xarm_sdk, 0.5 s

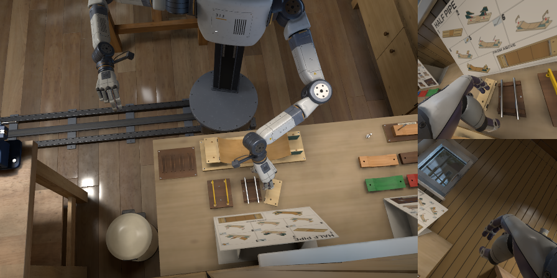R 538 -381 332, 73 29 -62, 57 22 79, 22, tips 15 28 124, 24 65 125, 6 65 125, -10 40 66, -22 39 59. L 676 202 81, -3 -3 -100, -72 -69 4, 71, tips 15 -4 125, 24 -90 126, 6 -89 125, -10 -40 66, -21 -39 59. Base. Camera 1064 22 1528, -35 -4 -94, -13 99 1
right.set_servo_cartesian([538.1, -380.9, 332.0, 128.0, -0.2, 111.6])
right.set_gripper_position(195)
right.move_thumb(15.1, 28.1, 124.1)
right.move_index(23.9, 65.1, 125.2)
right.move_middle(6.0, 65.0, 125.3)
right.move_ring(-9.7, 40.1, 65.5)
right.move_little(-21.5, 38.8, 59.2)
left.set_servo_cartesian([675.8, 202.3, 80.8, 177.6, -0.2, -46.4])
left.set_gripper_position(627)
left.move_thumb(14.7, -3.8, 124.5)
left.move_index(23.7, -89.9, 125.5)
left.move_middle(5.9, -89.5, 125.4)
left.move_ring(-10.1, -40.4, 66.1)
left.move_little(-21.5, -38.5, 59.2)
base.move(0.0, 0.0, 0.0)

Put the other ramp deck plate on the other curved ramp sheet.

right.set_servo_cartesian([538.0, -381.0, 331.7, 128.0, -0.3, 111.7])
right.move_thumb(14.7, 28.0, 124.2)
right.move_ring(-9.7, 40.2, 65.7)
right.move_little(-21.0, 39.1, 59.3)
left.set_servo_cartesian([702.3, 262.6, 55.9, 179.0, 0.4, -15.0])
left.set_gripper_position(625)
left.move_thumb(14.8, -3.7, 124.5)
left.move_index(23.6, -89.4, 125.5)
left.move_middle(5.9, -89.6, 125.5)
left.move_ring(-10.0, -40.1, 65.4)
left.move_little(-21.3, -38.3, 59.3)
